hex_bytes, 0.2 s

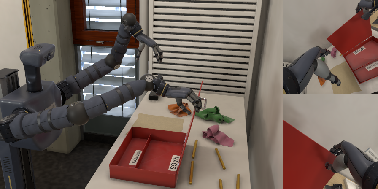R 218 583 1266, 52 85 -14, 82 -53 -21, 29, tips 15 25 124, 21 69 126, 4 69 125, -12 69 122, -28 72 109. L 35 476 1636, 0 100 0, -97 0 25, 96, tips 15 12 123, 21 -106 124, 4 -106 125, -13 -107 122, -28 -104 102. Base. Camera 1747, 0 38 93, 100 0 0

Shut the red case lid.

8067B27BF7D680C809C138008A07F38007817F48007A18008007D08017FF801800800800800800800800000800800800800800800800800800800800800800800800800800800
